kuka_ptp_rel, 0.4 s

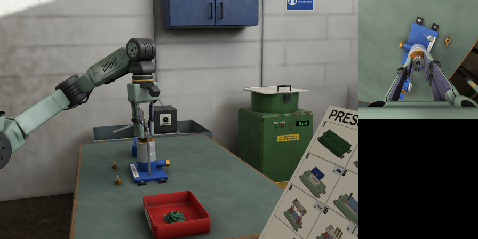R joints -49 111 67 94 66 110 16, 694 -16 137, 0 0 -100, -93 -36 0, 27. Torso joints 551. Base. Camera 582 -1113 370, 19 96 -18, 98 -20 -3

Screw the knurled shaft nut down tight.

PTP_REL {A1 -0.09, A2 -0.07, A3 0.15, A4 0.10, A5 -0.03, A6 -0.27, A7 22.63}
GRIP(0.2)
SET_torso({t1 1.3})
